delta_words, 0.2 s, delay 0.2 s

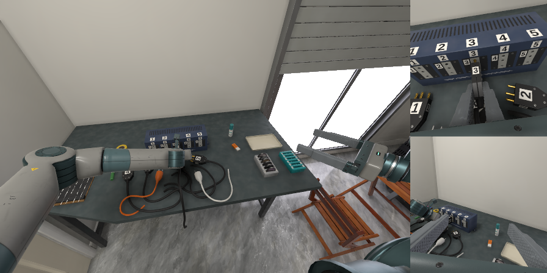R 347 345 376, -65 18 74, 76 9 65, 128. L -147 626 570, -13 69 71, 98 0 17, 18. Camera 697, 0 66 75, 100 0 0

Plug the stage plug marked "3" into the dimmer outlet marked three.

R right 0 L left 5 up 1 away 24 tipaway 0 close 18
